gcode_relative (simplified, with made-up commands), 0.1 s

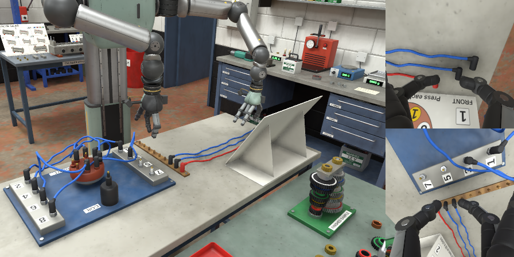R 507 -65 172, -1 0 -100, -99 12 1, 28, tips 0 -24 145, 23 103 129, 0 22 147, -23 102 129. L 443 515 82, 1 -1 -100, -16 99 -1, 31, tips 0 25 129, 23 -102 129, 0 -23 131, -23 -102 129. Base. Camera 1455 -568 672, -74 53 -41, 56 82 6

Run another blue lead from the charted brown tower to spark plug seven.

T1 G91 G1 X-0.6 Y19.2 Z-15.7 A-0.1 B-0.1 C-4.0 S28.6
T2 G91 G1 X-1.5 Y15.4 Z-12.8 A0.1 B-0.1 C-0.2 S31.0
